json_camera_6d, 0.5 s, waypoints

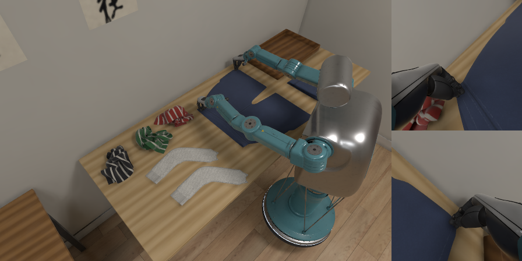R 287 -431 1891, -1 61 80, -66 -60 45, 0, tips 13 51 123, 22 47 125, 4 49 126. L 43 -130 1655, -7 54 84, 66 65 -37, 0, tips 14 -51 122, 22 -47 124, 5 -49 125. Base. Camera 1223, -2 -63 -78
{"right": {"position": [0.287, -0.431, 1.891], "rotation": [-0.751, 0.521, -0.406, -0.661, -0.602, 0.449], "gripper": 0.000, "thumb": [0.013, 0.051, 0.123], "index": [0.022, 0.047, 0.125], "middle": [0.004, 0.049, 0.126]}, "left": {"position": [0.043, -0.130, 1.655], "rotation": [0.749, -0.527, 0.403, 0.660, 0.654, -0.370], "gripper": 0.000, "thumb": [0.014, -0.051, 0.122], "index": [0.022, -0.047, 0.124], "middle": [0.005, -0.049, 0.125]}, "base": [0.000, 0.000, 0.000]}

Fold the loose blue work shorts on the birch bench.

{"right": {"position": [0.287, -0.434, 1.884], "rotation": [-0.751, 0.523, -0.402, -0.660, -0.605, 0.445], "gripper": 0.000, "thumb": [0.016, 0.054, 0.121], "index": [0.020, 0.044, 0.123], "middle": [0.005, 0.047, 0.124]}, "left": {"position": [0.043, -0.134, 1.647], "rotation": [0.748, -0.528, 0.403, 0.660, 0.657, -0.364], "gripper": 0.000, "thumb": [0.016, -0.050, 0.121], "index": [0.021, -0.046, 0.123], "middle": [0.005, -0.049, 0.124]}, "base": [0.000, 0.000, 0.000]}
